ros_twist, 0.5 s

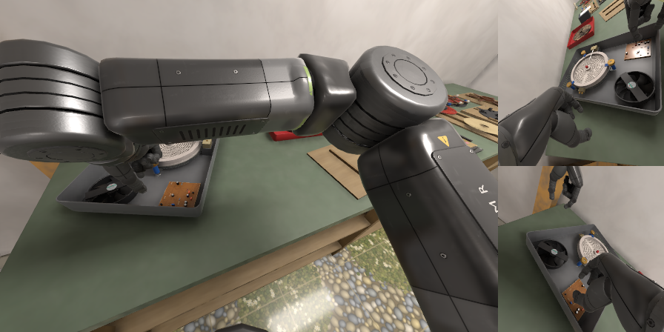R 483 140 120, 0 0 -100, 97 26 0, 13, tips 14 30 123, 15 72 126, 7 44 74, -10 40 66, -22 39 59. L 639 365 132, 0 0 -100, -54 84 0, 21, tips 15 -21 125, 15 -72 126, 6 -43 74, -10 -40 66, -22 -39 60. Base. Head -12 28. Camera 237 -15 386, 69 -18 -70, -19 -98 6

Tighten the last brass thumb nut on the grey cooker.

right_twist: {linear: {x: 0.028, y: -0.255, z: 0.061}, angular: {x: -0.01, y: 0.00, z: 0.30}}
right_gripper: {position: 0.021}
right_thumb: {thumb_x: 0.001, thumb_y: -0.003, thumb_z: 0.000}
right_index: {index_x: 0.000, index_y: 0.000, index_z: 0.000}
right_middle: {middle_x: 0.000, middle_y: 0.000, middle_z: 0.000}
right_ring: {ring_x: 0.000, ring_y: 0.000, ring_z: 0.000}
right_little: {little_x: 0.000, little_y: 0.000, little_z: 0.000}
left_twist: {linear: {x: 0.000, y: -0.001, z: 0.001}, angular: {x: 0.00, y: 0.00, z: 0.00}}
left_gripper: {position: 0.021}
left_thumb: {thumb_x: 0.000, thumb_y: 0.000, thumb_z: 0.000}
left_index: {index_x: 0.000, index_y: 0.000, index_z: 0.000}
left_middle: {middle_x: 0.000, middle_y: 0.000, middle_z: 0.000}
left_ring: {ring_x: 0.000, ring_y: 0.000, ring_z: 0.000}
left_little: {little_x: 0.000, little_y: 0.000, little_z: 0.000}
cmd_vel: {linear: {x: 0.000, y: 0.000}, angular: {z: 0.000}}
head: {pan: 0.00, tilt: 0.00}
